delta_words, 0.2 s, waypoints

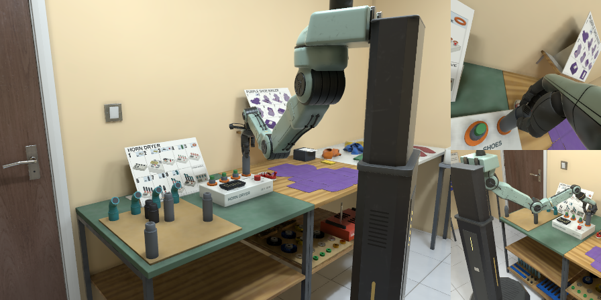R 104 393 1760, 2 100 6, 0 -6 100, 24, tips 19 35 148, 31 77 150, 8 79 151, -13 51 67. Base. Camera 584, 0 21 98, 100 2 0

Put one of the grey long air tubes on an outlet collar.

R down 3 tipaway 0 close 15t503529490i497483495m499480490r500500500 B500500500
